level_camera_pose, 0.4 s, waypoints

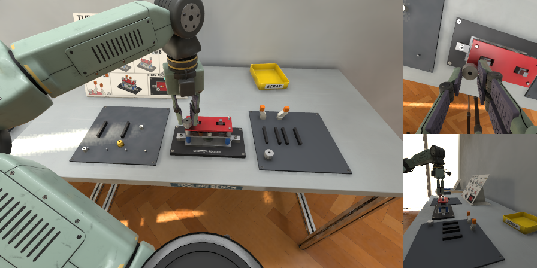R -40 344 383, 0 100 0, 97 0 23, 24. Base. Camera 1320, 0 73 68, 100 0 0
R490586346500600500597500523024 B500500500

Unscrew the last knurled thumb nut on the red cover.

R490586346500600500541500591018
